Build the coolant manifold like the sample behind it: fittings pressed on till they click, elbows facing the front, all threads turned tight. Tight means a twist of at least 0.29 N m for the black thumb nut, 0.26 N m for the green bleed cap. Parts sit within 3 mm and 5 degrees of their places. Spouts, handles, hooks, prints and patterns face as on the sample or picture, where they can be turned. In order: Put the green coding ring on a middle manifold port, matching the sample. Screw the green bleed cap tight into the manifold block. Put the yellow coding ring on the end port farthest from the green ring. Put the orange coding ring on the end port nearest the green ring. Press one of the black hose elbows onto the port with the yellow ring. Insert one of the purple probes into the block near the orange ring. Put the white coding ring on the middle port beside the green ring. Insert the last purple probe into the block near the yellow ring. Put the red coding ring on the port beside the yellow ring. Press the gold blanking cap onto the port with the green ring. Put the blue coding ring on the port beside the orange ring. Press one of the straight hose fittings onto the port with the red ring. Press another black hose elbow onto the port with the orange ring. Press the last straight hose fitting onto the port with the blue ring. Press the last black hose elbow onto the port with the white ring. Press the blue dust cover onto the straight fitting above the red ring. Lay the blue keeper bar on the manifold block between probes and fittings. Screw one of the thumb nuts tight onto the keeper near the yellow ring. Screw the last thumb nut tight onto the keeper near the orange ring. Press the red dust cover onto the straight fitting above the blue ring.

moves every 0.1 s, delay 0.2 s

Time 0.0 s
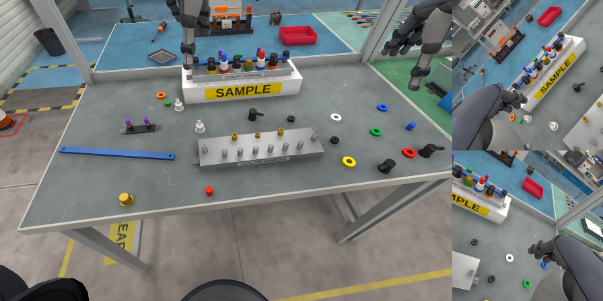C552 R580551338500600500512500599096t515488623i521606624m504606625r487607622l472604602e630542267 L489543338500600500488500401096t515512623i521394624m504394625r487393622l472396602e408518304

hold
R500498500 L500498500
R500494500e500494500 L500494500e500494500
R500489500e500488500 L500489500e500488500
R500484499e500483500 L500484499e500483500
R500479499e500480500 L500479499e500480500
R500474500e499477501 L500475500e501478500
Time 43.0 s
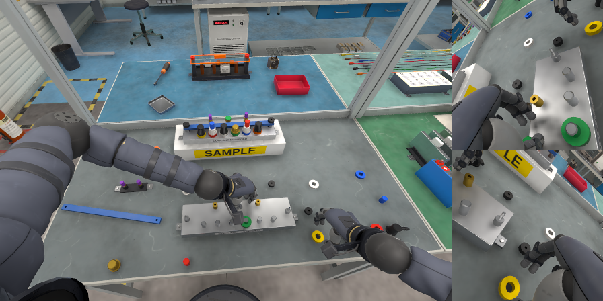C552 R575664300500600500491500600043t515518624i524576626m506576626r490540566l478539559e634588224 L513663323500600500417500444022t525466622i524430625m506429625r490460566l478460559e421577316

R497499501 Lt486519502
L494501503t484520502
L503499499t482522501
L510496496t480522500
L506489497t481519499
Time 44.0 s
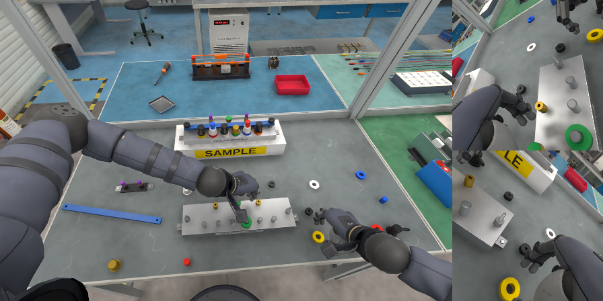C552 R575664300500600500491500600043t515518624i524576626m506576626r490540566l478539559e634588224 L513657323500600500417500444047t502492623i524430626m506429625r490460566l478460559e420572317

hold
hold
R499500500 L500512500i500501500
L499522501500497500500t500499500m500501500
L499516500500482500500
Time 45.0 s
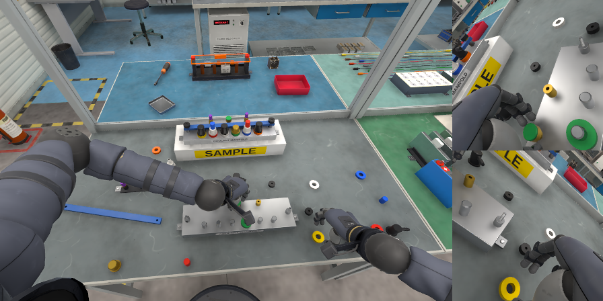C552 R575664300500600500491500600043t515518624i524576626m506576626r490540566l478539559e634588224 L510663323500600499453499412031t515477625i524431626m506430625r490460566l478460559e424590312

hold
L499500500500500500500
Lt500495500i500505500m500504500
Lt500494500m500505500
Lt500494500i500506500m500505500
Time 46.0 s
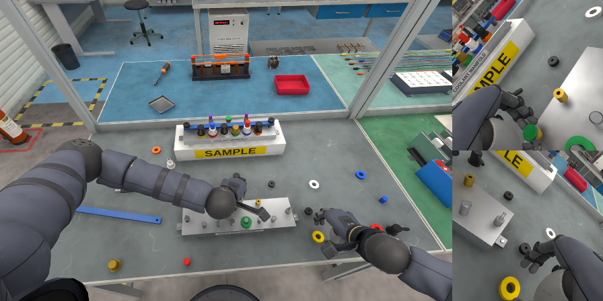C552 R575664300500600500491500600043t515518624i524576626m506576626r490540566l478539559e634588224 L510663323500600500467500406019t515472625i524438626m506438625r490460566l478460559e425592311

Li499502499m501500500
Lt502487497i498509498m500504497r500500499l501500499
Lt502480495i498512497m500508496r500500497l501500497
Lt502478493i498513496m499510495
L500500500500504500500t502477492i498513495m499511495r500500497
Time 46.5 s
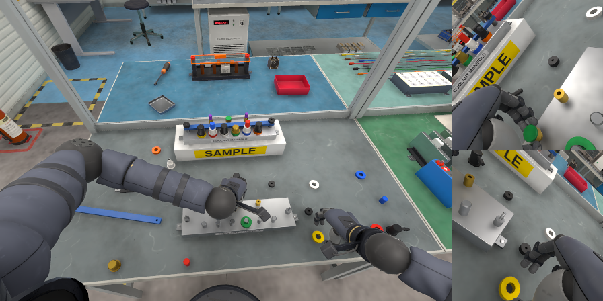C552 R575664300500600500491500600043t515518624i524576626m506576626r490540566l478539559e634588224 L510663323500600500467500406016t515472624i524441626m506441625r490460565l479460559e425592311

L500500500500523500500i497513495r500500497l500500498e488482505
L500500500500542500500t503477492l500500498
L500500499499544500500t501474490i497514494m500511494r500500497l500499498
L500500499499538500500t498471488i497517493r500500497l501499498e496465511
L501500498499535500500t496470487i496520492m500511494l500499498
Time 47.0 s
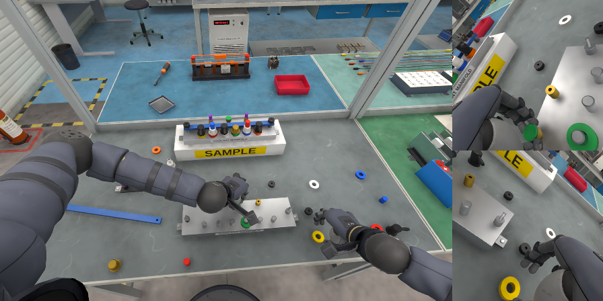C552 R575664300500600500491500600043t515518624i524576626m506576626r490540566l478539559e634588224 L510664323499600500432500427013t520470624i524440626m505444624r490460561l479460555e419581314

L502500497500534500500t493470488m500510495r500499498l500499498
L501500497500534499500r500499498l500500498
L500500497499533499500t490470487l500499498
L500500498499524500500t487471487i499521491r500499499
L500499498500515501500
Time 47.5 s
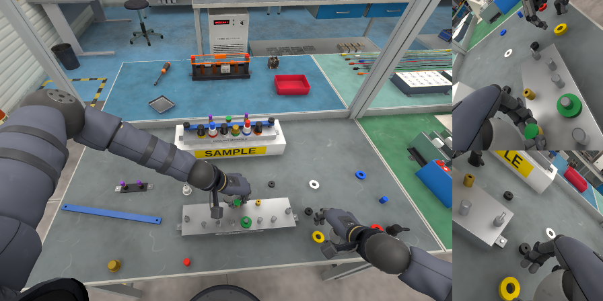C552 R575664300500600500491500600043t515518624i524576626m506576626r490540566l478539559e634588224 L511663323500600500401500483011t526468623i521439626m506445624r490459557l478459552e431559322

R500499499 L500499497500511500500t482472487i499523490m500507496r499499499
L500499496500510500500e514491501
L500499496500510500500t481471487i496522491m499506497r500498499e506496500
Re500499501 L500499497499510500500i492517493m499506496e504500500
L499499497499511501500
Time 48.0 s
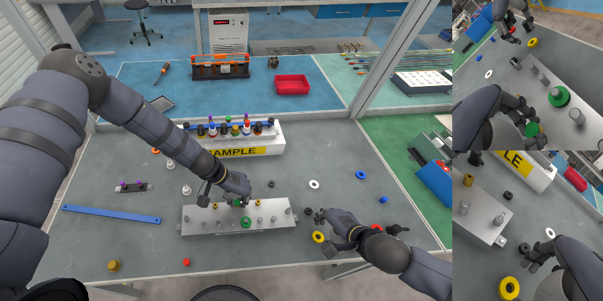C552 R575663300500600500491500600043t515518624i524576626m506576626r490540566l478539559e634588224 L510663324500600501400500509009t527468623i529441626m506447623r490458556l478458551e440551323

L500499498500508501500t482473487i495521491
L500499498500504500500
hold
hold
L500499497500514500500i493520492e503501500
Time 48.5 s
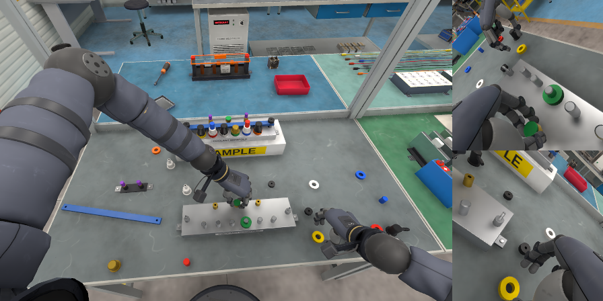C552 R575664300500600500491500600043t515518624i524576626m506576626r490540566l478539559e634588224 L510664323500600500402500520008t526466623i527439626m505447623r490457556l478458551e442551323

L501498497500527500500e507507501
L501498497500532500500e508511501
Re500501501 L500498497500532500500t480476489i496525490e506515500
L500498497500532500500t480477489i497526489m501502498e506519500
L499498497500530501500i499529488m501501499e505519499
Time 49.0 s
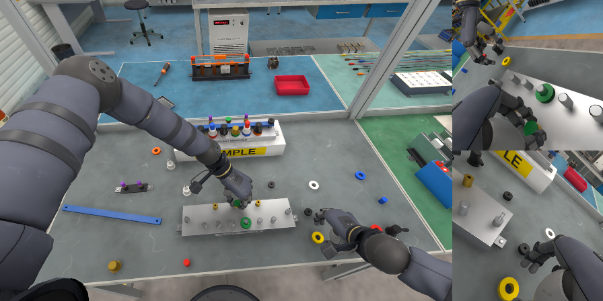C552 R575664300500600500491500600043t515518624i524576626m506576626r490540566l478539559e634588224 L511664323501600500416500554005t529463622i522437626m505450622r490457556l478458551e444556323

L499497497500519501500i500530487m501499500
L497498497500508501500t476479490i498522492m501496502
Li495525490m501495502
hold
Lt484485494i497520493m501497501
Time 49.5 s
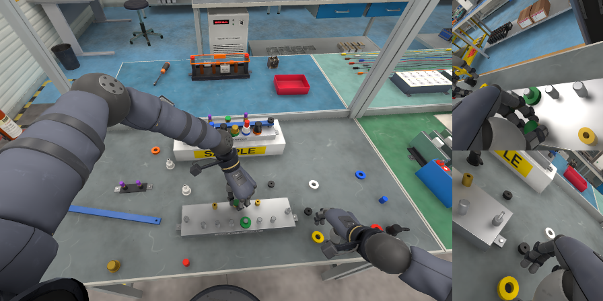C552 R575664300500600500491500600043t515518624i524576626m506576626r490540566l478539559e634588224 L510664323501600500437500578000t533460621i525437627m505454621r490457556l478458551e445562323

L497497497t494496499i500508498m500499500
Lt500501500i501500500e498501500
L497497497t499503500i499498500m500498500
Lt498504500i499498499m500496500
Lt498505501i499497499m500495500
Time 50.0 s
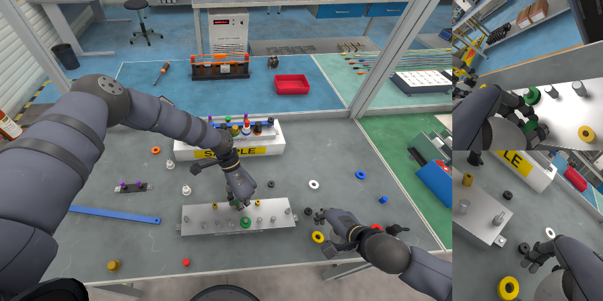C552 R575664300500600500491500600043t515518624i524576626m506576626r490540566l478539559e634588224 L510664323500600500438500579002t535460620i526434627m505453621r490457556l478458551e444562323

L498497495t489514503i499495498m500480502r500502504l500502504
L498489495t486513503i499497498m501476503r500501504l500501503e493495500
L499480494t486509503m501473504r500502507l501502506e487494500
L500469493t491503501i499502499m502478503r500501504l500500503e485486500
L501461499t495501500i499502500m502497501r499500503l500500503e488477501
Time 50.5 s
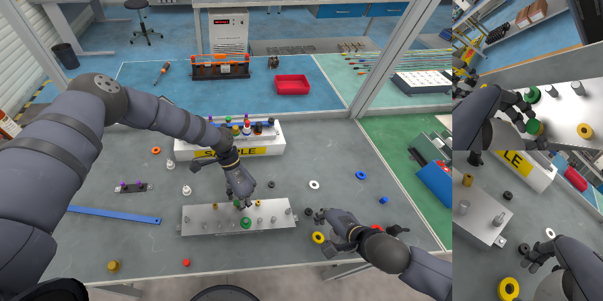C552 R575664300500600500491500600043t515518624i524576626m506576626r490540566l478539559e634588224 L510660323499600499439500579031t521475624i524428625m505430624r490459560l478460555e442561322

L501458501t497500500i500502501m501506501r500500502l500500502
L501457501m500509500r500500502
L501459501r500500502
L500463499t499500500i500501500r500500502l500500501
L500472499r500501501
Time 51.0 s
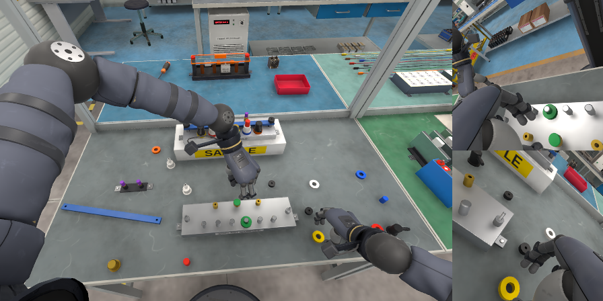C552 R575663300500600500491500600043t515518624i524576626m506576626r490540566l478539559e634588224 L510637323500600500439500579031t516476624i524430626m506430625r490459565l478460558e437545322

L500483500r500501501l501501501
L500493500
hold
hold
hold
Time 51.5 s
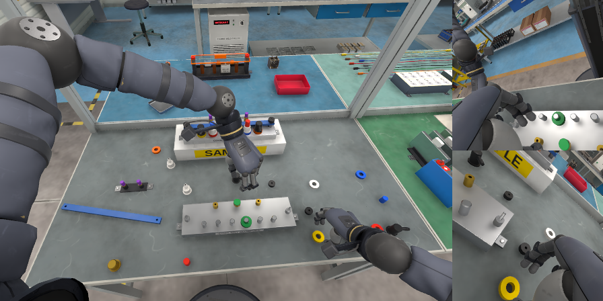C552 R575663300500600500491500600043t515518624i524576626m506576626r490540566l478539559e634588224 L510628323500600500439500579030t515476624i524431626m506430625r490460566l479461560e435540321

hold
L502500499500500499500
L508499497499499496500
L517497494498497492500
L525494491497494487500
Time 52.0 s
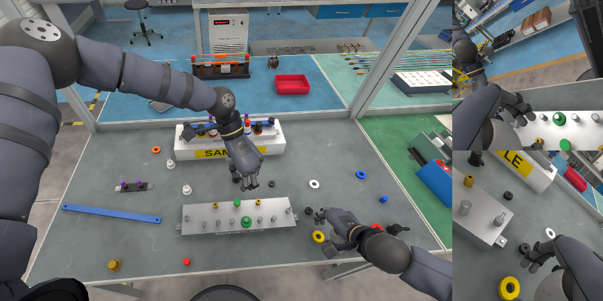C552 R575663300500600500491500600043t515518624i524576626m506576626r490540566l478539559e635588224 L512628322502600499438502579030t515476624i524431626m506431625r490460566l479461560e435541322

L530491490495492483500
L535485491495489480500
L538479494494486478500
L539473499493483476500
L536468506493479475500e482532495
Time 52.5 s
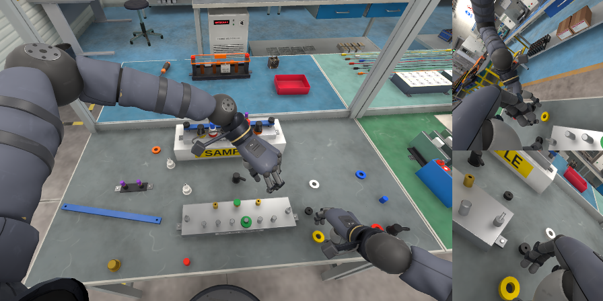C552 R575663300500600500491500600043t515518624i524576626m506576626r490540566l478539559e635588224 L531621318535594495430530565030t515476624i524431626m506431625r490460566l479461560e429552322

L529464515492475476500e481531493
L519462526491471477500e477536489
L506463536490468479500e474540485
L492468545488466482500e474539482
L478476551487464486500
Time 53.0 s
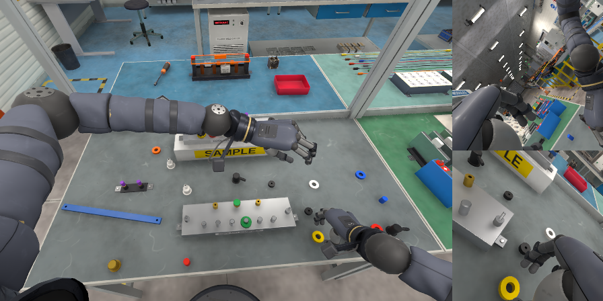C552 R575664300500600500491500600043t515518624i524576626m506576626r490540566l478539559e634588224 L546603327568573507429565528030t515476624i524431626m506431625r490460566l479461560e421566319

L464486553486463491500
L450497550485463495500e473534472
L440508545483464499500e473533468
L432518536482466503500e474528467
L427524525482469506500e474521467
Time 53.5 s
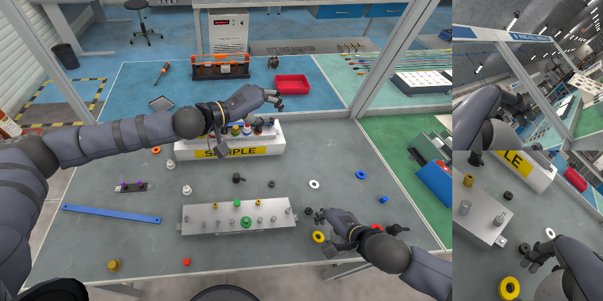C552 R575664300500600500491500600043t515518624i524576626m506576626r490540566l478539559e634588224 L523595357563567539448574457030t515476624i524431626m506431625r490460566l479461560e404587303

L426529514481473509500e475516468
L427530503480476511500e477512469
L430530493480479512500e479508470
L435527485481482512500e481505472
L442524480483486512500e483502475
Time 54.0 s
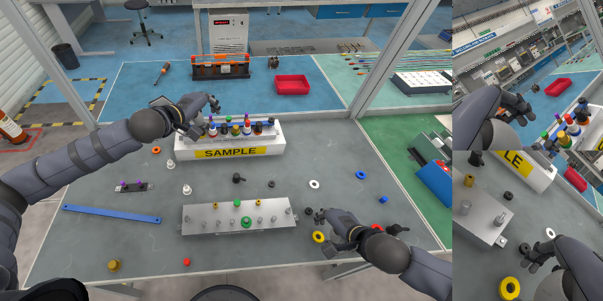C552 R575664300500600500491500600043t515518624i524576626m506576626r490540566l478539559e635588224 L483611362531589534470543415030t515476624i524431626m506431625r490460566l479461560e391595286

L448520477484489512500e485499478
L455515476485491511500e487498481
L463512476487493510500e490497484
L470509479489495508500e492497488
L477505483491496507500e494497492
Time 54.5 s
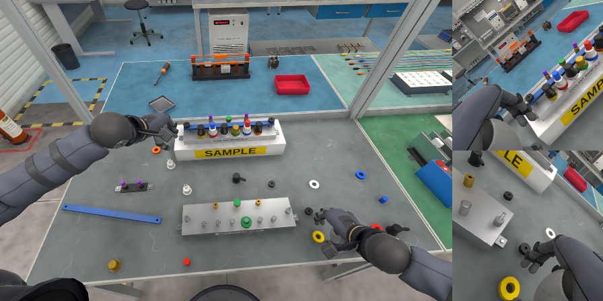C552 R575664300500600500491500600043t515518624i524576626m506576626r490540566l478539559e635588224 L455622349508599510484511402030t515476624i524431626m506431625r490460566l479461560e383595273

L484503487493498505500e496498495
L491502493496499503500e498499496
L497501497
hold
L500500500
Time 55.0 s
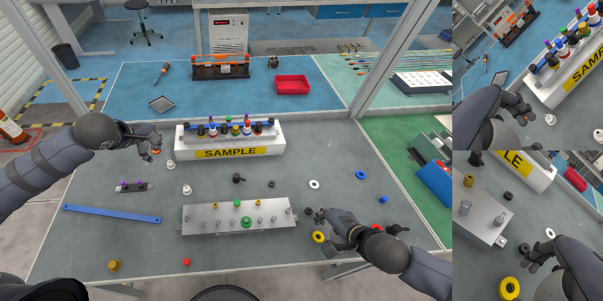C552 R575664300500600500491500600043t515518624i524576626m506576626r490540566l478539559e634588224 L447624342500600500487500401030t515476624i524431626m506431625r490460566l479461560e381594270

hold
R500501500t500498500i500502499m500502499
R499509500
R498519499m500502500
R499522499
R500519500
R500511499
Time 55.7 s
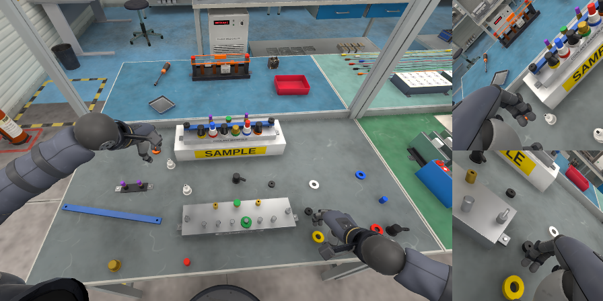C552 R575669300500600500491500600046t515516624i524578625m507578625r490540566l478539559e632592224 L447624343500600500487500401030t515476624i524431626m506431625r490460566l479461560e381594270

R500504499
hold
hold
Rt500503500i500497500m500497500 L497507507t500504500i500496500m500496500
R500501499t500505500i500496500m500495500 L493515516t500508500i500492500m500492500
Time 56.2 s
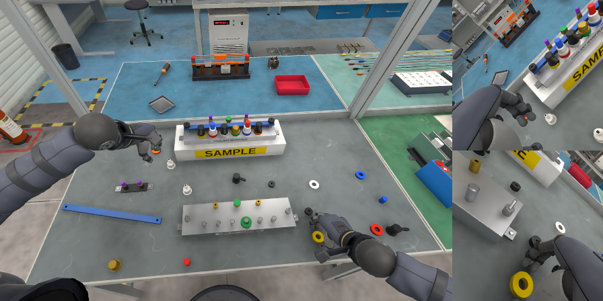C552 R575673300500600500491500600047t515517624i524578625m506578625r490540566l478539559e632594224 L447624343500600500487500401030t515476624i524431626m506431625r490460566l479461560e381594270

L490522524500499500500
Rt500505500i500496500m500495500 L487527530t500505500
Ri500496500m500495500 L486530534500499500500
R501500501t501504500m500495500 L485531535
Rt501505500i500497501m500495500 L485531535501499500500
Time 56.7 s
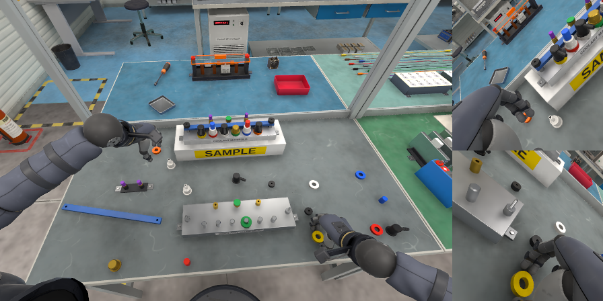C552 R575673300500600500491500600038t514520624i524573625m506572625r490540566l478539559e632594224 L442634354500600500488500401045t515483624i524423626m506423625r490460566l479461560e385598272

Rt500504500i500497501m500495500 L485531535501498500500
Rt500505500i500496500m500495500 L484531534
R500499500t500499500i499494500m500501500 L484530535
R499490500i500494500m500501500 L486529534501499500500
R495479500t500505499i499499500m500497499 L487527531
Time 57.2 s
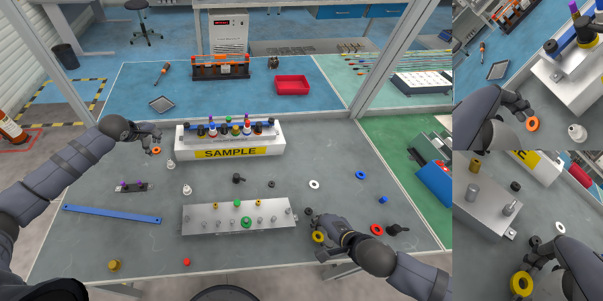C552 R575673300500600500491500600030t515523625i524568626m506567626r490540566l478539559e632594224 L433652373500600499490499400046t515484624i524423626m506423625r490460566l479461560e393604279

R481473501500499500500t501513497i499498498m500494498r500500498l501500499 L489521524501499501500
R467473502500497500500t501515497i499498498m500494498r500500497l501500497 L492514516
R456479503500493500500i499495498m500494498 L496507508
R450486504500490499500t501513498i499494499m499493498r500500497l501500497
R448491504500489500500r500500497l501500498e476533525
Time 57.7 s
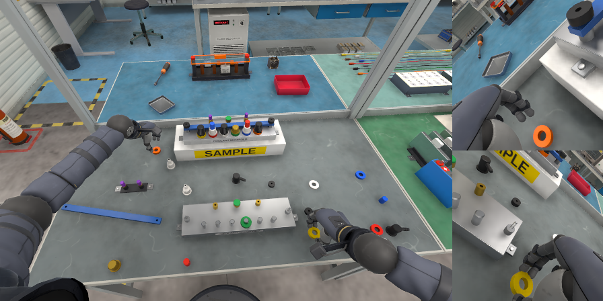C552 R564661300500600500487500599028t515524624i524567625m507567625r490540564l479539557e629598228 L427664386500600499492499400046t515484624i524423626m506423625r490460566l479461560e401606286

R448494504500490500500l500500498e473532527
R449496503500491500500r500500497l500500498
R448495503500491501500
R448495504500491501500r500501497l500501498 L500500500
R449495504500492500500
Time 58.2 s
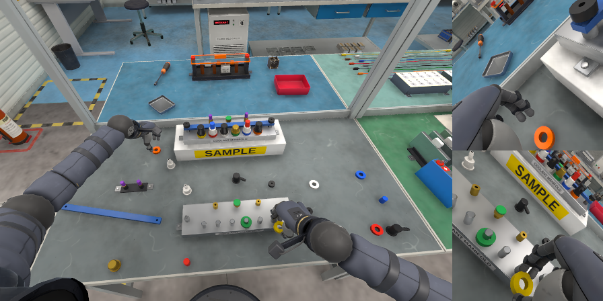C552 R536657302500600500469500595028t515524625i523566625m506566626r490540560l479540554e613615241 L427663386499600500492500400046t515484624i524423626m506423625r490460566l479461560e401606286

R449495504500492500500e460518529
R448496503500491500500t500513497r500501499l500501499e460514529
R448496503500490500500e459511526
R449497503500490500500e460507524
R454499503500491501500m500492497r499501499l500501499
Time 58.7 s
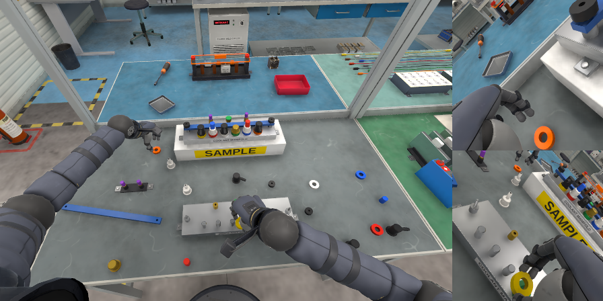C552 R507654304500600500453500588028t515524625i523566625m506566626r490541557l478541552e590625256 L427663386499600500492500400046t515484624i524423626m506423625r490460566l479461560e401606286

R461502503500493501500t501514496i500494498
R472507502500496500500t501516496i500493498m500491497r500501499
R482510501t501517496i499492498r500501499
R491507500t501518495m500490496
R498502500
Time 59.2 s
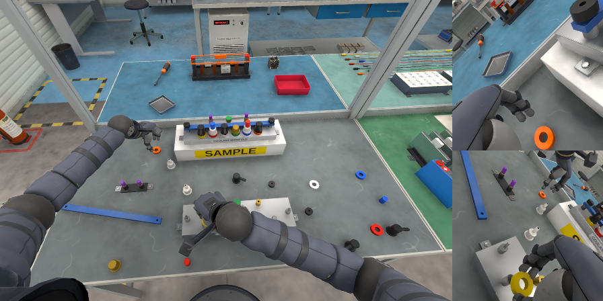C552 R487656305501600500442501582027t515524624i524566625m506566625r490542556l478542551e576627263 L427664386500600500492500400046t515484624i524423626m506423625r490460566l479461560e401606286

hold
hold
hold
R500504500
R500509499
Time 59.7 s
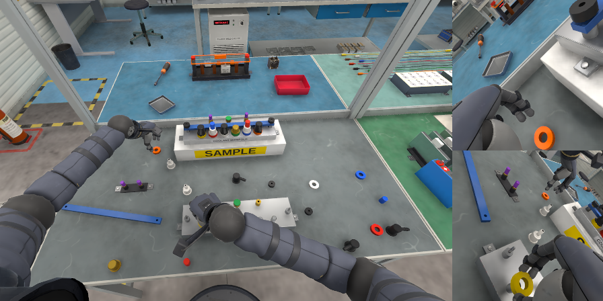C552 R485657305501600500442500582027t515525624i524566625m506566625r490543556l478542551e574627263 L427664386499600500492500400046t515484624i524423626m506423625r490460566l479461560e401606286

R500512499
R500514500
R500514500
R500513499
R500508499
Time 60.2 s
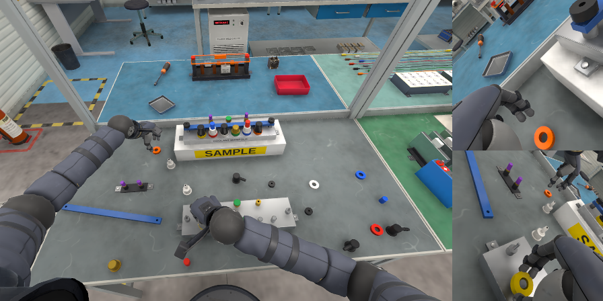C552 R484663305500600500442501582027t515525624i524566625m506566625r490543556l478542551e574628261 L427664386499600500492500400046t515484624i524423626m506423625r490460566l479461560e401606286

hold
R501501500
hold
L500502500
L500511500
L500520500500500499500
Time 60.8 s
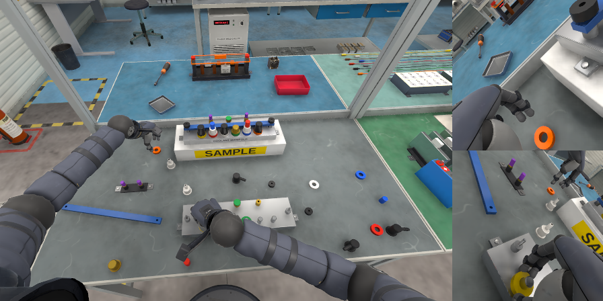C552 R484666305500600500442500582027t515524624i524566625m506566625r490543556l478542551e575629260 L427664386500600500492500400046t515484624i524423626m506423625r490460566l479461560e401606286

L500522501
L500519500
L500511500
hold
hold
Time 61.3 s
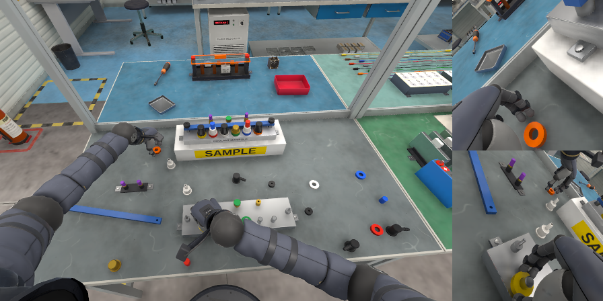C552 R484666305500600500442500582027t515524624i524566625m506566625r490543556l478542551e575629260 L427673386501600500492500400046t515484624i524423626m506423625r490460566l479461560e404608286

hold
R500500500t501513497i499495499m500493498 Lt500494500i500504500m500504500
Rt500505499i500498499m500498499 Li500505500
R500500501t500499500i500501500m500501500 Li500506500m500505500
Rt500498500i500502500m500502500 L500501500t500495500i500506500m500505500
Rt500497500i500503500m500503500 Li500506500
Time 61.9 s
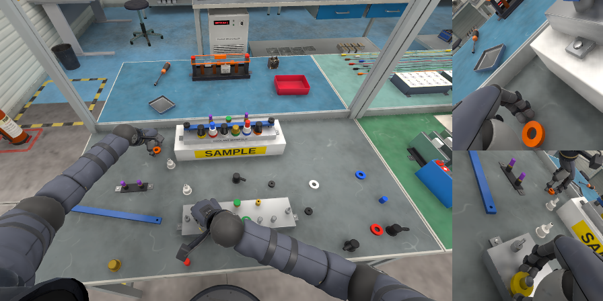C552 R484666305500600500442500582028t515524624i524566625m506567625r490543556l478542551e575629260 L427673386500600500492500400040t515481624i524427626m506426625r490460566l479461560e404608287

R500498500t500496500i500504500m500504500 Lt500496500i500506500m500504500
R500489500t500495500i500508500m500507500r500500503l501498503 Lt500495500i500506500m500504500
R503480500t500497500i500506500r500499504l500499503 Li500506500m500504500
R517480499r500498507l500499504e516495503 Lt501500500i500501500m500505501
R533486497500502500500r500499504l500499502e530494496 L500499499m500505500
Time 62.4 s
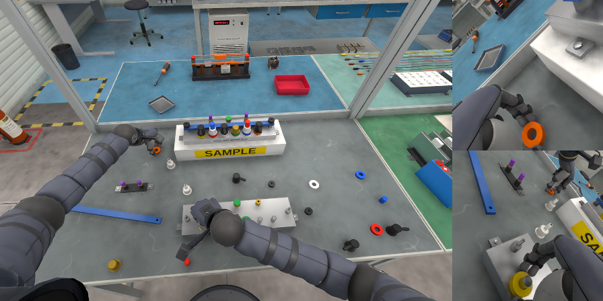C552 R485662305500600500442500582040t514518624i524573625m506573625r490542557l478541552e575628261 L427673387500600500492500400030t515478625i524434626m506432625r490460566l479461560e404608287

R544492495500508500500r500500504l501497504e535496485 L501489499t501494499i499505499m500501499
R549497493500513500500t501500500r500500502l501498503e535496477 L502476498t500486497i499508498m500502498r500499498l500500498
R550499493500513500500r500500502l501499503e537493475 L507462495r500500497
R551500493500511500500r500500502 L513456490t501485497i499508498m500504498l501500497
R552500494500511500500r500500502 L524462483500502500500t502485497i498509497m500506498r500500497
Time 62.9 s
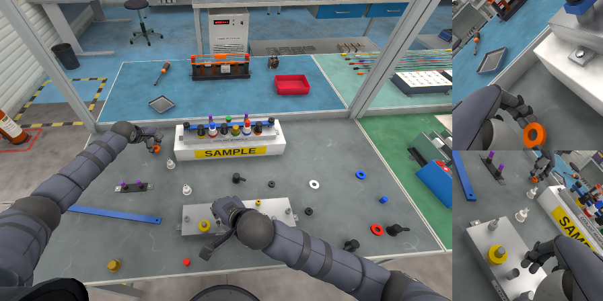C552 R503657303500600500452500588043t515518624i524575625m506575625r490541564l479538557e589626255 L427668386500600500492500400028t515478625i524435626m506434625r490460566l479461559e402607285

R552500494500511500500r500499501l500501501 L535472476499503500500t503483497i498510497r500500497l501499497
R552500494500510500500r500499501 L541485472499504500500t503482496i498511497m499507498r500500497e497502495
R552500494500510500500 L544495470500505500500t503481496r500500497l500500498
R552500494499510499500e536469477 L544500469500505500500t503481495r500500497l500500498
R552501494499510499500e535464478 L544502470500504500500i498512496m500507497l500500498
